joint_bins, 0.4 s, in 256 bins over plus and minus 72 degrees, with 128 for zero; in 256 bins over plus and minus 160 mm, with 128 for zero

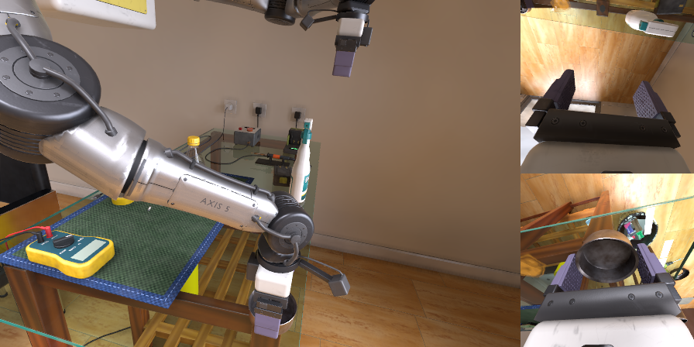R joints 38 24 -66 56 51 -64 31, 525 -238 27, 0 0 -100, 0 -100 0, 84. L joints 82 28 -85 85 84 -91 -126, 587 128 415, -1 0 -100, 5 100 -1, 94. Torso joints 533. Base. Camera 556 -590 421, -18 90 -38, 97 23 8

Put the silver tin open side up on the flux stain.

130 126 125 137 126 122 139 217 128 128 128 128 128 128 128 255 129 128 128 128
